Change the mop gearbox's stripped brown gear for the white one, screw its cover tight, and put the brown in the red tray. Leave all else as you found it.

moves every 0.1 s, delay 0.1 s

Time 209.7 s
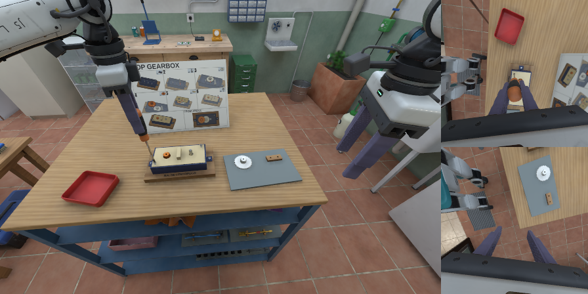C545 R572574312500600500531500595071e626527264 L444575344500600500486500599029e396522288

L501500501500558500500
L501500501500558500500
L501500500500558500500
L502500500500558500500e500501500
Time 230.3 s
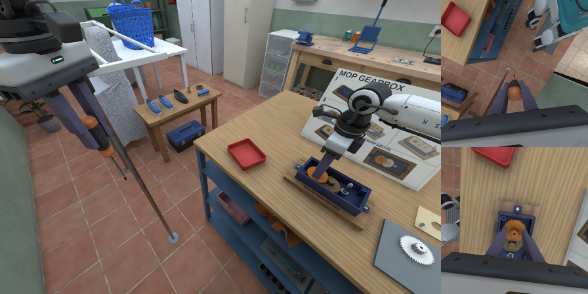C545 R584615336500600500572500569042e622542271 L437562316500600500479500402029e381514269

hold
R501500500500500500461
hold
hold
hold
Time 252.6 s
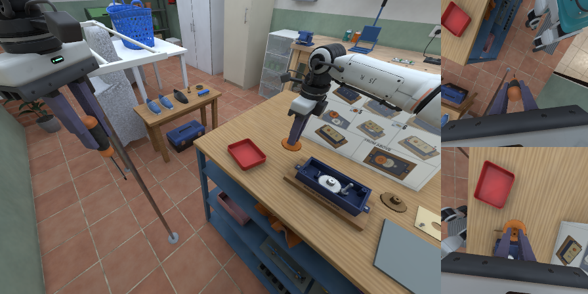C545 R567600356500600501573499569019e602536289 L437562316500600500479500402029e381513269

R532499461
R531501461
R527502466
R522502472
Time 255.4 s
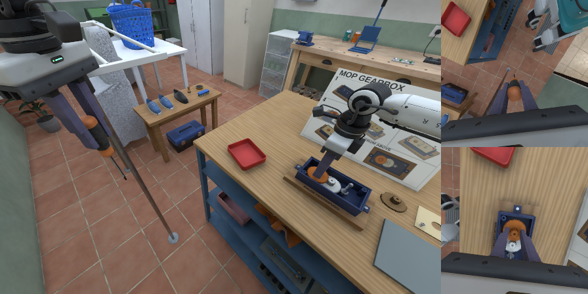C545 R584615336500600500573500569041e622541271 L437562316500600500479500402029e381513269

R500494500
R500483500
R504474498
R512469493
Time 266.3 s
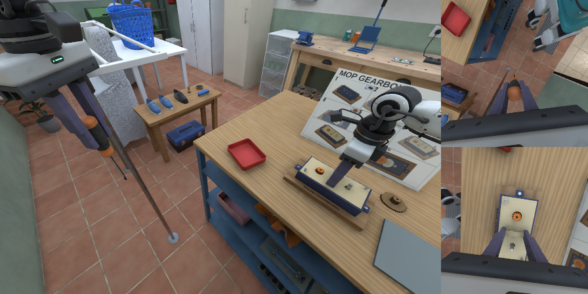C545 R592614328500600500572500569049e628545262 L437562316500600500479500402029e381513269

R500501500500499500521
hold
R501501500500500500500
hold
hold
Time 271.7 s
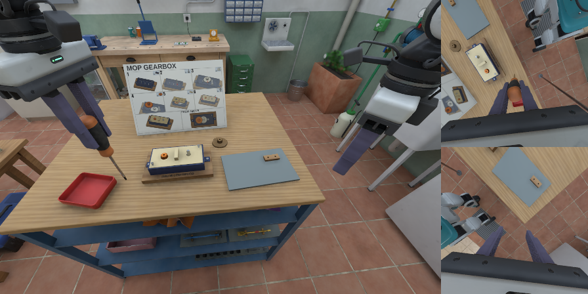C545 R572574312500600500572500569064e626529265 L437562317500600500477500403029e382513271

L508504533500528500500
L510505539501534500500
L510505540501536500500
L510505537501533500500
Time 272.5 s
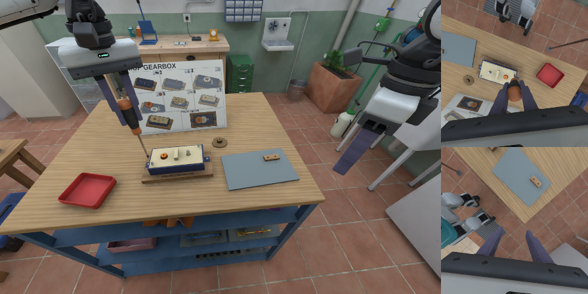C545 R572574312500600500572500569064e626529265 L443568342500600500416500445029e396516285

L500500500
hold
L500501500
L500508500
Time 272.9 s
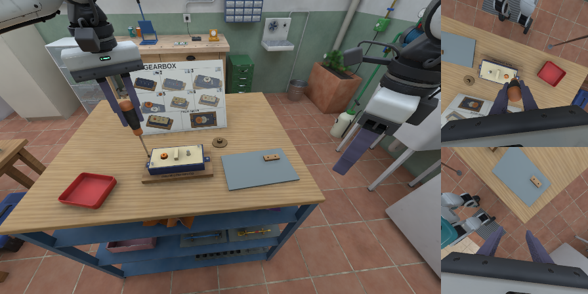C545 R572574312500600500572500569064e626529265 L443568342500600501416500446029e395516285

L500515501
L500514501
L500509500
L500506500
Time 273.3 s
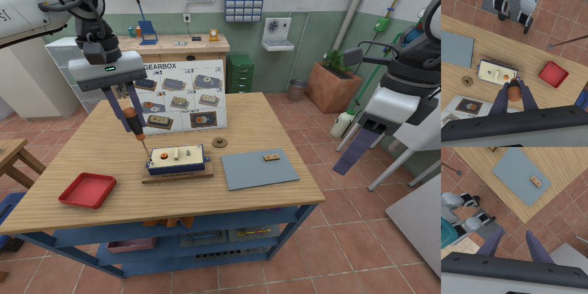C545 R572574312500600500572500569064e626529265 L443574342500600500416500446029e395518286

L500505500
L500504500
L500503500
L500503500
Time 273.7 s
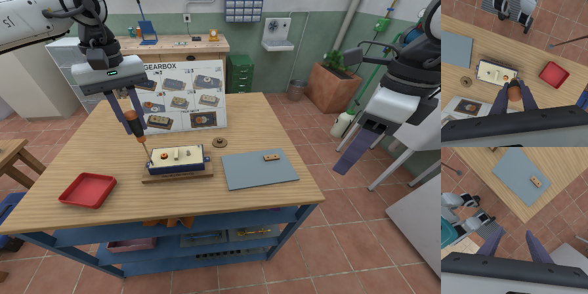C545 R572574312500600500572500569064e626529265 L443575342500600500416500446029e394519286

hold
hold
L500503500500524500500e500499500
L500504500500548500500
L500504501500555500500
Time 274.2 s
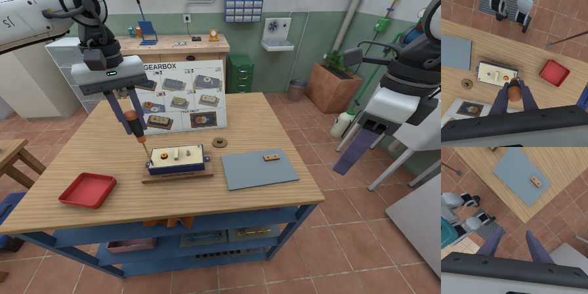C545 R572574312500600500572500569064e626529265 L443575342500600500405500468029e394519286

L499504501499556500500
L499503501499556500500
L500503500500556500500
L500503500500557499500e499503500
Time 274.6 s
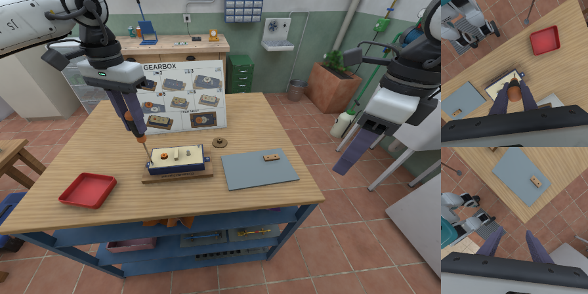C545 R572574312500600500572500569064e626529265 L443575342500600500413500550029e395521287

L500503501500557499500
L500503501500556500500
L500503501500556500500
L500503501500556499500
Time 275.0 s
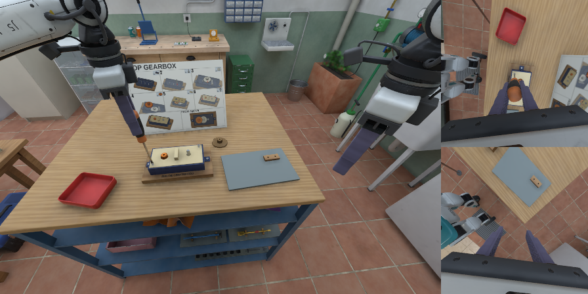C545 R572574312500600500572500569064e626529265 L443575343499600500481499598029e395523287

L500503501499556499500
L501503501500556500500e500500500
L502503500500557500500
L501503500500557500500
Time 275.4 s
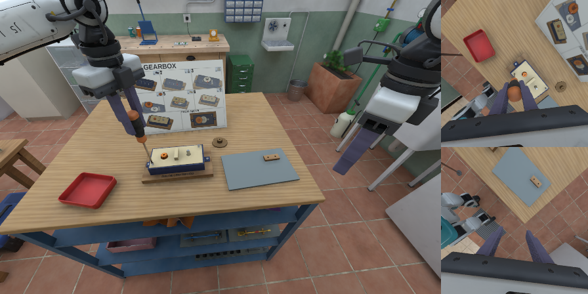C545 R572574312500600500572500569064e626529265 L443575343500600500561500579029e395523287

L501503500500556500500
L501503500499556499500
L501503500499553499500
L501503500500533500500
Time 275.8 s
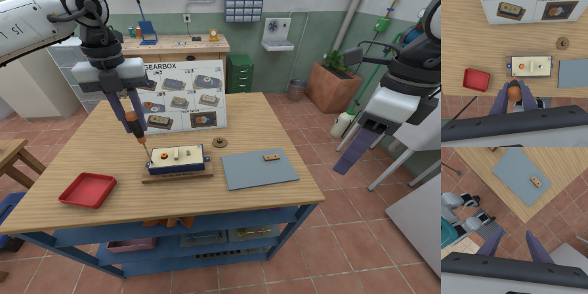C545 R572574312500600500572500569064e626529265 L443575343500600500600500506029e395525288

hold
hold
hold
L500500500
L500498500500497499500
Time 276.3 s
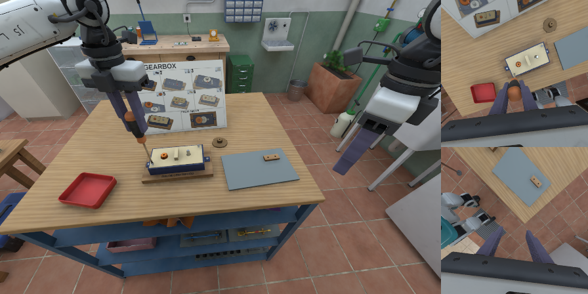C545 R572574312500600500572500569064e626529265 L443575343500600500599501487029e395525288

L500498501500476499500
L500498500500453500500e500496499
L500498500500444500500
L500499500500443499500
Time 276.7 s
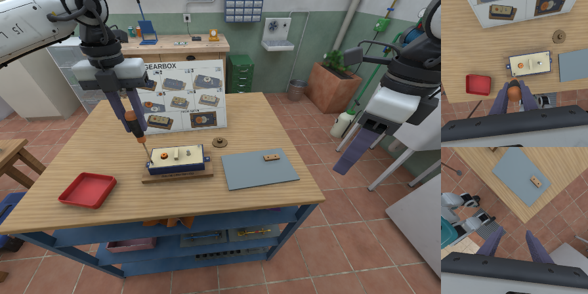C545 R572574312500600500572500569064e626529265 L443575343500600500594500534029e395524287

L499500500500442499500e499497499
L499500500500442500500
L500500499500443500500
L500500499500443500500e500496499
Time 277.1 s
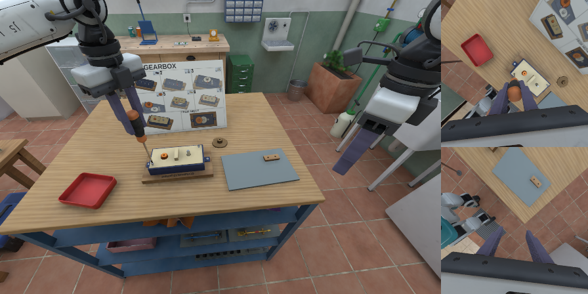C545 R572574312500600500572500569064e626529265 L443575343500600500533500594029e395523287

L500500499500442499500
L500500499500442499500
L500500499500442500500
L500500500499442500500e501494499
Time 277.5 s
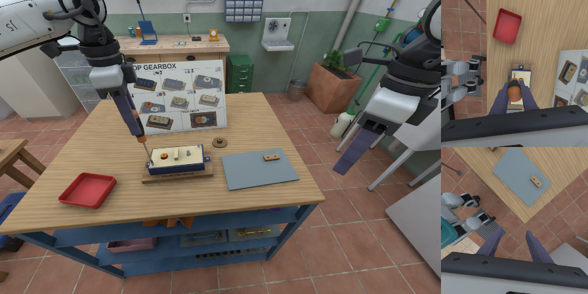C545 R572574312500600500572500569064e626529265 L443575342500600500448500585029e394522286

L501499500500442500500
L501499500500442500500
L500500499500442500500
L500500500500442500500
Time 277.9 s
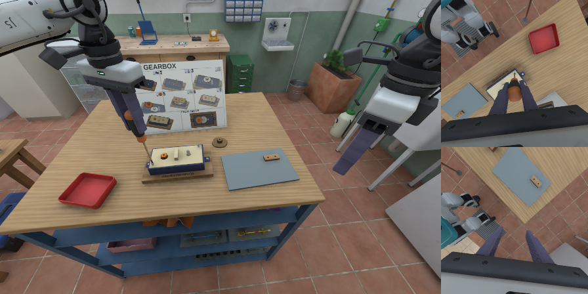C545 R572574312500600500572500569064e626529265 L443575342500600500401500513029e395520286

L501500500500443500500e501494499
L501500500500443500500
L501500500500442500500
L501500500500442500500
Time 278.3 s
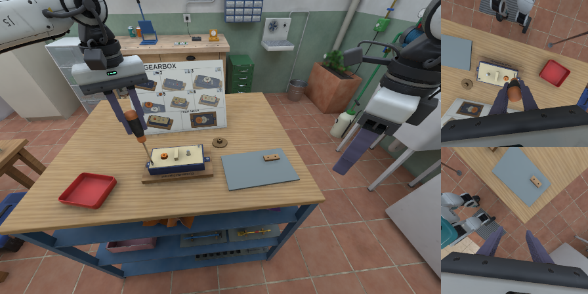C545 R572574312500600500572500569064e626529265 L443575342500600500427500432029e395518285

L500499500500442500500
L500500501500446500500e502493499
L500502501500467500500
L501503500500493500500
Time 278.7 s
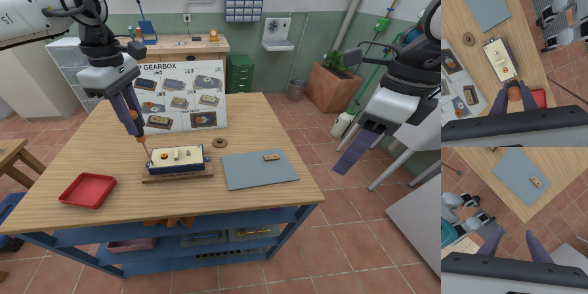C545 R572574312500600500572500569064e626529265 L443575342500600500500500400029e395516285

L500504500500523500500
L500504500500547500500
L499503500500556500500
L499503500500558499500
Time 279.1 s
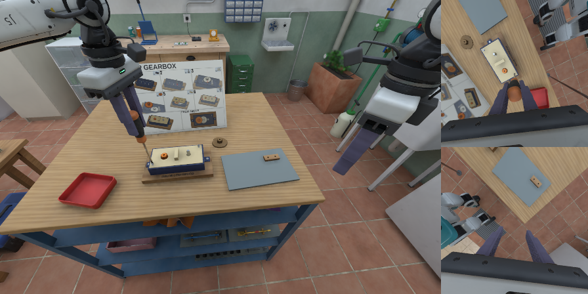C545 R572574312500600500572500569064e626529265 L443575342500600500458500409029e395518286

L499503500500559499500
L499503500500559500500e499503500
L500503500500559500500
L499503500500559500500
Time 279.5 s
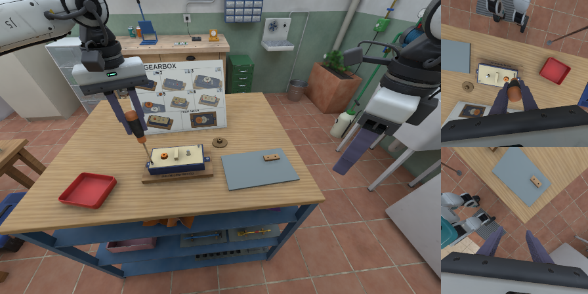C545 R572574312500600500572500569064e626529265 L443575342500600500403500475029e395519286

L499503500500559499500
L499503501500559499500
L500503501500559500500
L500503501500559500500e500502501
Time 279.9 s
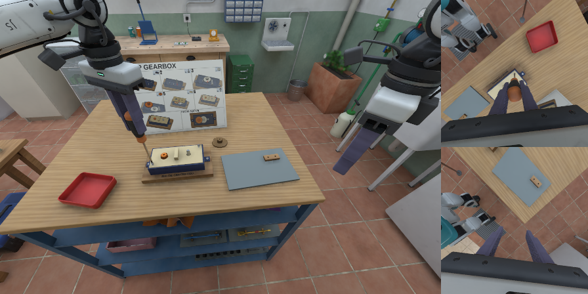C545 R572574312500600500572500569064e626529265 L443575342500600500420500560029e395521287

L500503501500559500500
L500503501500559499500
L500503501499559499500
L500503501499559499500
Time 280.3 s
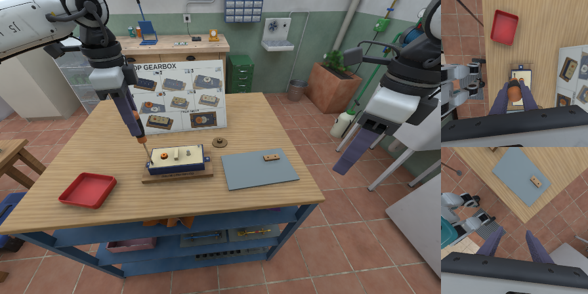C545 R572574312500600500572500569064e626529265 L443576343500600500496500600029e395523287

L500503501500559500500
L501503500500559500500e499503500
L501503500500559499500
L501503501500559499500
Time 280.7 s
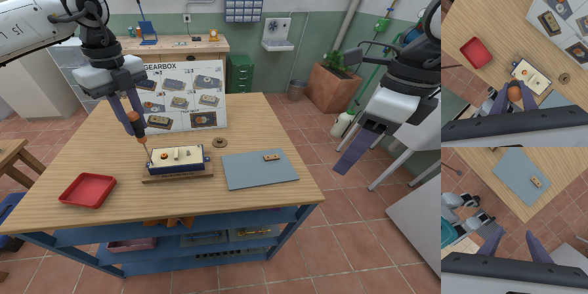C545 R572574312500600500572500569064e626529265 L443576343499600500575500566029e395524287

L501503500499559500500
L501503500500554500500
L500503500500534499500e499499499
hold
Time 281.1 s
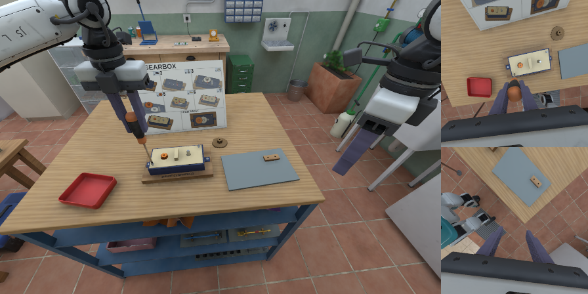C545 R572574312500600500572500569064e626529265 L443576343499600500600501492029e395525288

L500503500500503500500
L501503500500501500500
L500502500
L500500500
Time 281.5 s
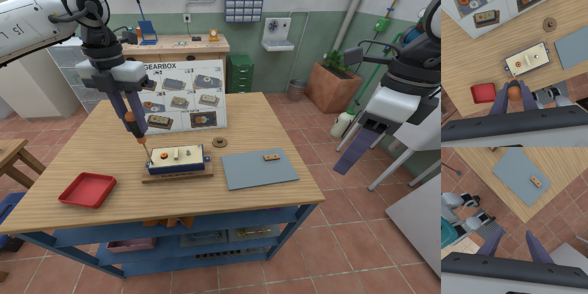C545 R572574312500600500572500569064e626529265 L443576343499600500599501487029e395524288

L500498500500496499500
L500498500500476499500
L500498500500454499500
L499499500500444500500
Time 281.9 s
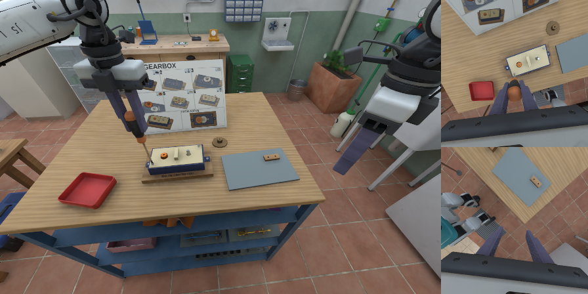C545 R572574312500600500572500569064e626529265 L443575343500600500599500513029e395524287

L499500500499442500500
L499500500500442500500
L500500500500443500500
L500500499500443500500e499495498
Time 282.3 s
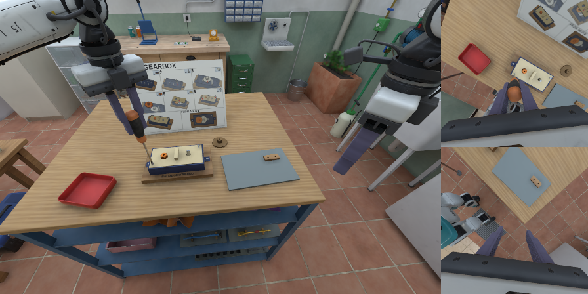C545 R572574312500600500572500569064e626529265 L443575343500600500553500585029e395523287

L500500499500442500500
L500500499500442500500
L500500499500442500500
L500499499500442499500
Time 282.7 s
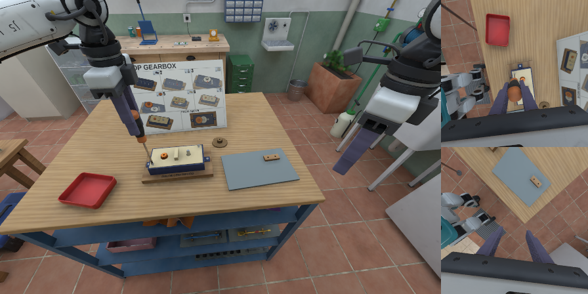C545 R572574312500600500572500569064e626529265 L443575342500600500468500595029e395522287

L500499500500442499500e499494498
L500500500500442500500
L501500500500442501500
L501500499500442501500
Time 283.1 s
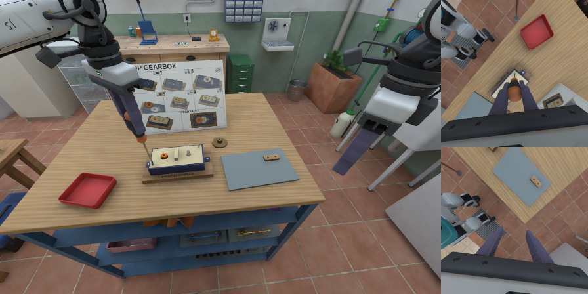C545 R572574312500600500572500569064e626529265 L443576342500600500406500535029e395520286

L501499500500442500500
L501500500500443500500
L500500500500442500500e501493498
L501500500500442500500
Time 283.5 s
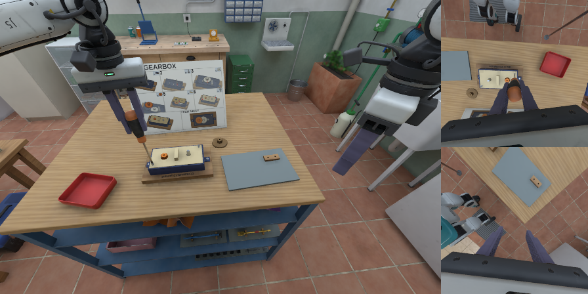C545 R572574312500600500572500569064e626529265 L443575342500600500414500449029e395518286

L501499500500442500500
L500500501500442500500
L500500501500446500500
L500502500500467500500
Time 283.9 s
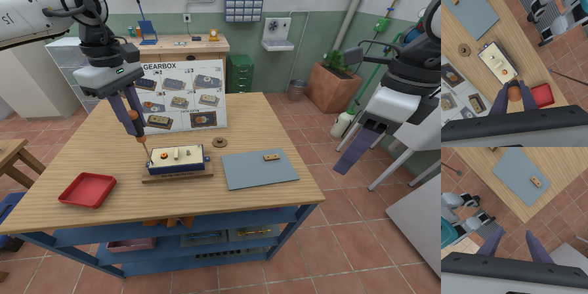C545 R572574312500600500572500569064e626529265 L443575342500600500485500401029e395516285

L500504500500493500500
L500504500500523500500
L500503500500547500500e499502500
L500503500500557500500
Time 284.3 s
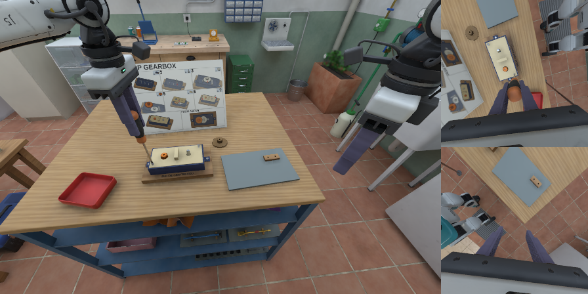C545 R572574312500600500572500569064e626529265 L443576342500600500478500402029e395517286

L500503500500559500500
L499503500500559500500
L499503500500559499500
L499503500500559499500
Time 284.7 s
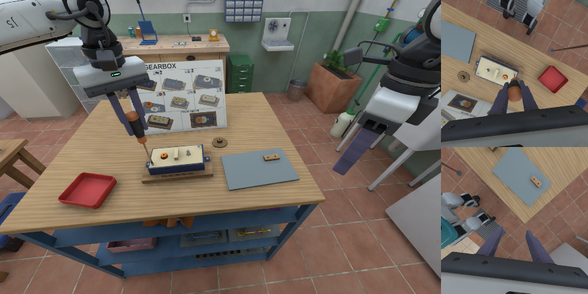C545 R572574312500600500572500569064e626529265 L443576342499600500411500455029e395519286

L499503500500559500500e498502499
L499503500500559500500
L499503501500559500500
L499503501500559500500
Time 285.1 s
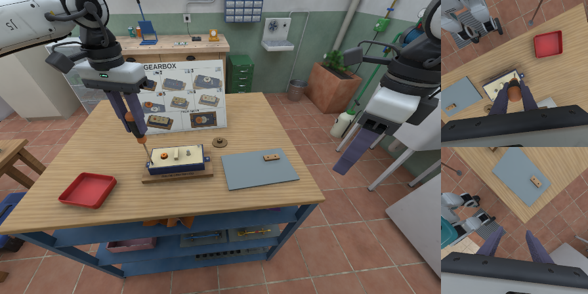C545 R572574312500600500572500569064e626529265 L443576342500600500409499541029e394520286

L499503501500559499500
L500503501500559499500
L500503501500559500500
L500503501500559500500e500502501
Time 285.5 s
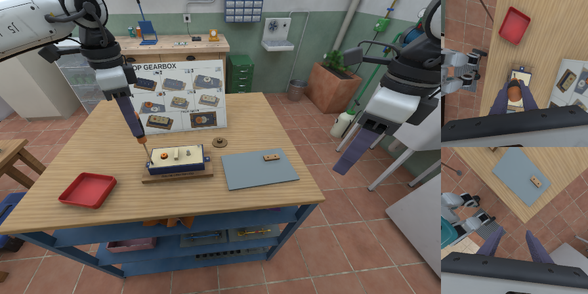C545 R572574312500600500572500569064e626529265 L443576342500600500474500597029e395523287

L500503501499559500500
L500503501500559500500
L500503501500558499500
L500503501500558499500
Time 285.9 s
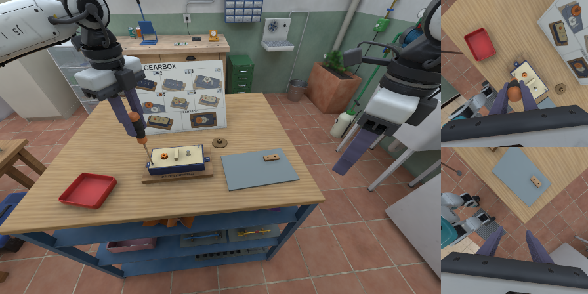C545 R572574312500600500572500569064e626529265 L443576343500600500559500581029e395524287

L501503500500559500500
L501503500500559500500e500501500
L501503500500555500500
L500503500500534500500
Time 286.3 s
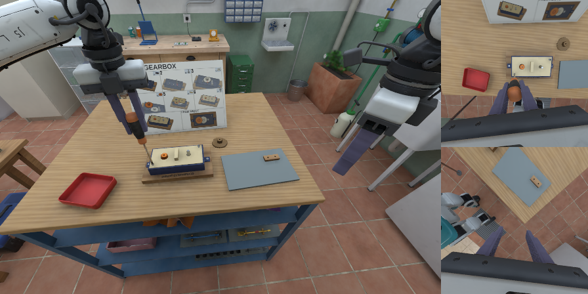C545 R572574312500600500572500569064e626529265 L443576343500600500600500507029e395525287

L500503500499513500500
hold
hold
L500500500
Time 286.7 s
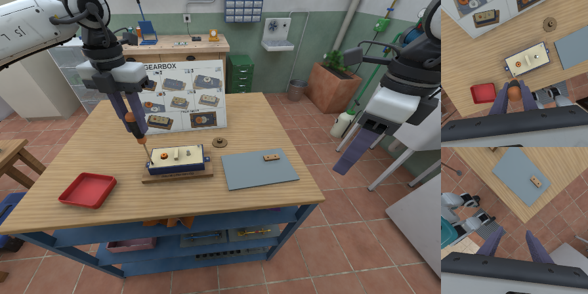C545 R572574312500600500572500569064e626529265 L443576343500600500599500486029e395525288

L500498500500496499500
L500498500500475500500
L500498500500454500500
L499499500500444500500
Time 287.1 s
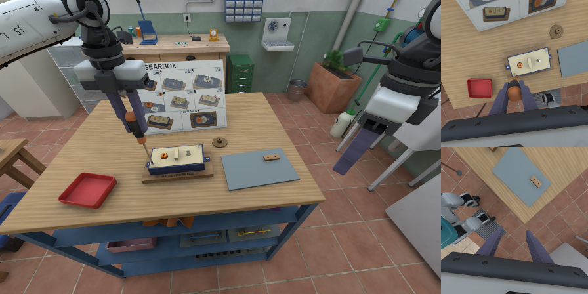C545 R572574312500600500572500569064e626529265 L443576343500600500599500513029e395524288

L499500500500442499500
L499500500500442499500e498494497
L500500499500443500500
L500499499500442500500
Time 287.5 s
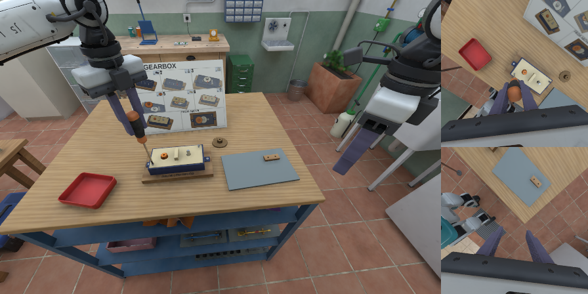C545 R572574312500600500572500569064e626529265 L443576343500600500544500590029e395523287

L500500499500442500500
L499500499500442500500
L500500500500442500500
L500500500500442500500
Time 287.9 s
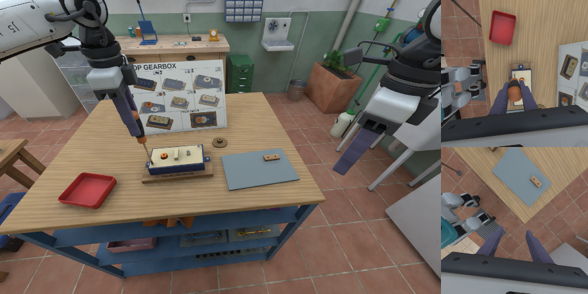C545 R572574312500600500572500569064e626529265 L443576342500600500457500590029e394522286

L500500499500443500500e500493498
L501499499500443500500
L501499499500442500500
L501500500500442500500
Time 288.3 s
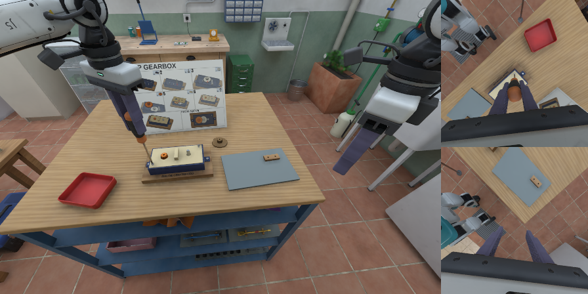C545 R572574312500600500572500569064e626529265 L443575342500600500403500524029e395520286

L501500500500442500500
L501500500500442500500
L501500500500442500500
L500500500500442500500e501493499
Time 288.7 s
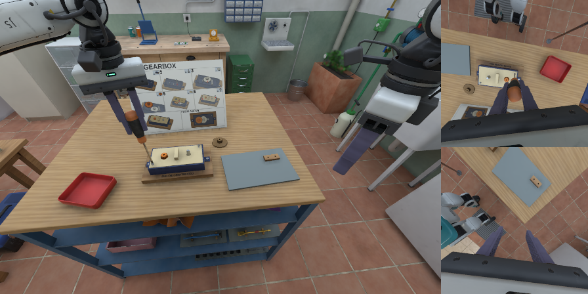C545 R572574312500600500572500569064e626529265 L443576342500600500420500440029e395519286

L500500500500442500500
L501499501500442500500
L500500501500447500500
L500502500500467500500
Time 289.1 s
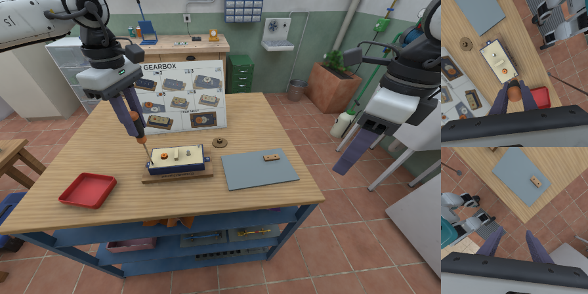C545 R572574312500600500572500569064e626529265 L443576342500600500494500400029e395517285

L500504500500492500500
L500503500500523500500
L500504500500547500500
L500503500500557500500e499503500
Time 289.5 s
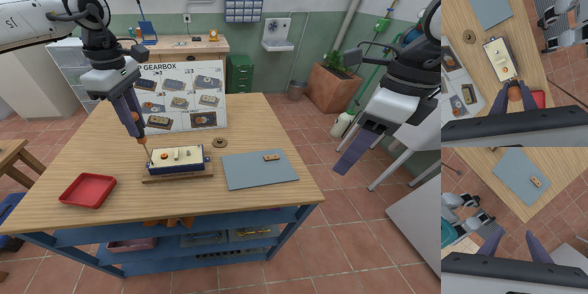C545 R572574312500600500572500569064e626529265 L443576342500600500468500405029e395518286

L499503500500559500500
L499503500500559500500
L499503500500559500500
L499503500500559500500
